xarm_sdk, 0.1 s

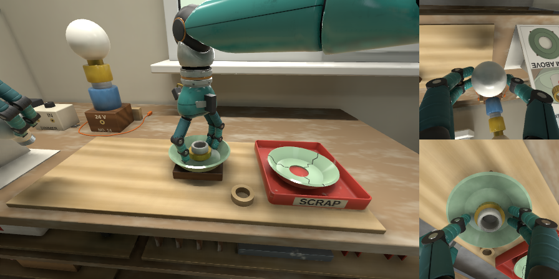R 532 95 61, 0 -1 -100, 82 -57 0, 65, tips 0 -42 146, 12 41 147, -12 40 146. L 407 403 163, 37 17 -91, -6 99 16, 51, tips 0 35 145, 12 -33 146, -12 -32 146. Base. Head 9 29. Camera 196 15 279, 86 14 -49, 16 -99 0
right.set_servo_cartesian([532.1, 95.0, 61.3, 179.9, 0.5, 55.3])
right.set_gripper_position(441)
right.move_thumb(0.0, -42.0, 145.6)
right.move_index(11.5, 40.8, 146.5)
right.move_middle(-11.5, 40.4, 146.5)
left.set_servo_cartesian([407.0, 403.4, 162.6, 170.0, 22.1, 179.7])
left.set_gripper_position(341)
left.move_thumb(0.0, 35.1, 145.4)
left.move_index(11.5, -33.0, 146.5)
left.move_middle(-11.5, -32.4, 146.0)
base.move(0.0, 0.0, 0.0)
head.move(9.5, 29.2)

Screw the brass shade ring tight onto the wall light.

right.set_servo_cartesian([531.3, 93.9, 60.3, 179.9, 0.5, 81.8])
right.set_gripper_position(448)
right.move_thumb(0.0, -42.9, 145.6)
right.move_index(11.5, 41.3, 146.5)
right.move_middle(-11.5, 40.8, 146.5)
left.set_servo_cartesian([406.7, 403.2, 162.8, 170.0, 22.1, 179.7])
left.set_gripper_position(244)
left.move_thumb(0.0, 17.1, 140.7)
left.move_index(11.5, -19.0, 144.1)
left.move_middle(-11.5, -17.5, 142.3)
head.move(9.6, 29.1)
